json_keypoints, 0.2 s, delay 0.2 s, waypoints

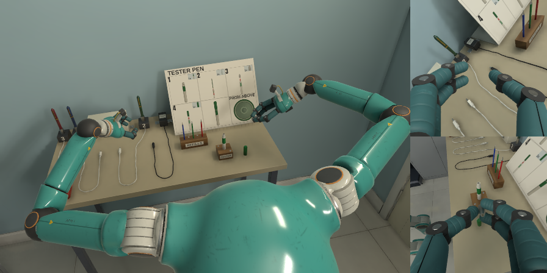R 547 -185 187, 14 80 -58, 99 -17 0, 1, tips 0 -8 146, 12 11 148, -12 8 146. L 618 302 186, 72 -43 -54, -68 -56 -47, 30, tips 0 24 146, 12 -23 147, -12 -23 146. Base. Camera -361 136 863, 78 -10 -62, -17 -98 -6
{"right": {"points": [529.7, -281.3, 256.7, 536.3, -183.3, 187.1, 557.1, -186.8, 187.1], "thumb": [0.0, -8.5, 146.0], "index": [11.5, 10.9, 147.6], "middle": [-11.5, 8.5, 146.4]}, "left": {"points": [530.8, 353.8, 250.5, 600.8, 288.3, 174.1, 634.7, 316.3, 197.3], "thumb": [0.0, 23.9, 145.8], "index": [11.5, -23.2, 146.9], "middle": [-11.5, -22.7, 146.4]}, "base": [0.0, 0.0, 0.000]}

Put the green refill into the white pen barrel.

{"right": {"points": [529.5, -281.1, 257.3, 536.6, -183.1, 187.6, 556.4, -186.5, 187.7], "thumb": [0.0, -5.8, 145.0], "index": [11.5, 10.1, 146.7], "middle": [-11.5, 6.3, 145.6]}, "left": {"points": [531.2, 347.4, 250.0, 600.5, 281.3, 173.3, 635.3, 309.9, 197.1], "index": [11.5, -23.3, 146.8], "middle": [-11.5, -22.8, 146.3]}, "base": [0.3, 0.7, 0.001]}
